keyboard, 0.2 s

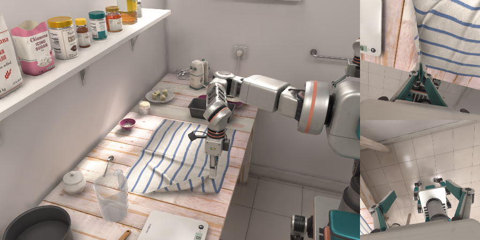R 823 724 1389, 0 100 0, 94 0 -34, 144. L 120 820 946, -2 100 -3, 28 4 96, 2. Camera 1720, -1 52 85, 100 1 0

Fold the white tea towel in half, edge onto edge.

L> d8 r28 w39 k2 j1 z2
